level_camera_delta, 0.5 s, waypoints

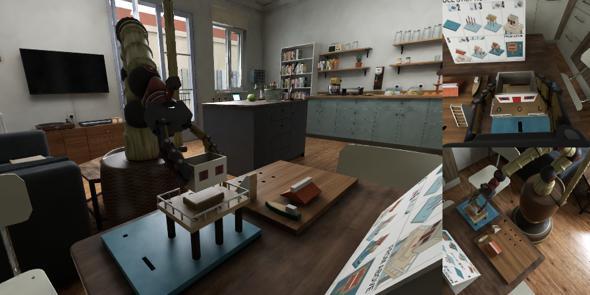R -41 147 426, 54 62 -57, -73 0 -68, 81. Camera 1062, -1 25 97, 100 3 0

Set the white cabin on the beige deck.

R496512493499501500494
